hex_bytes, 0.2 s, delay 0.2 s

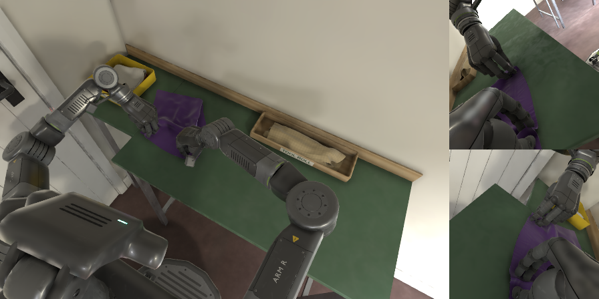R -89 759 447, -1 100 1, -82 -1 57, 14, tips 15 32 124, 24 60 126, 6 61 125, -10 40 66, -21 39 60. L -244 759 535, 2 100 -1, -90 3 44, 9, tips 15 -34 124, 24 -57 126, 6 -59 125, -10 -41 66, -21 -40 59. Base. Camera 775, 3 85 52, 100 -4 0

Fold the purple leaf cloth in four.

7FF81B800800800800FFF7FE8228018027D67FE8007D6802800800800800800800800800800800800800FFF8007DE7FC7FF81F7FB80082A7FC800800800800800800800800800
